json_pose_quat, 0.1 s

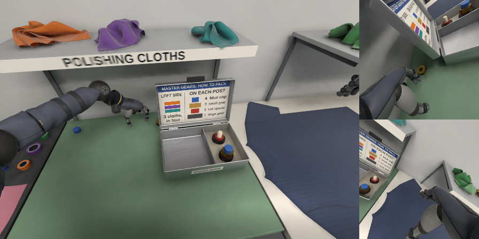R 429 -435 338, 0 0 -100, 100 0 0, 96, tips 15 -12 123, 21 106 124, 4 106 125, -13 107 122, -28 104 102. L 664 193 64, 0 0 -100, -58 82 0, 59, tips 15 -10 125, 24 -84 126, 7 -84 125, -10 -40 66, -21 -39 59. Head 0 43. Camera 133 0 569, 73 0 -68, 0 -100 0
{"right": {"position": [0.429, -0.435, 0.338], "rotation": [0.000, -0.707, -0.707, 0.000], "gripper": 0.096, "thumb": [0.015, -0.012, 0.123], "index": [0.021, 0.106, 0.124], "middle": [0.004, 0.106, 0.125], "ring": [-0.013, 0.107, 0.122], "little": [-0.028, 0.104, 0.102]}, "left": {"position": [0.664, 0.193, 0.064], "rotation": [0.002, 0.303, -0.953, 0.000], "gripper": 0.059, "thumb": [0.015, -0.010, 0.125], "index": [0.024, -0.084, 0.126], "middle": [0.007, -0.084, 0.125], "ring": [-0.010, -0.040, 0.066], "little": [-0.021, -0.039, 0.059]}, "head": [0.000, 0.750]}

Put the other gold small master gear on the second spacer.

{"right": {"position": [0.428, -0.435, 0.338]}, "left": {"position": [0.681, 0.178, 0.059], "rotation": [-0.001, 0.277, -0.961, -0.003]}}
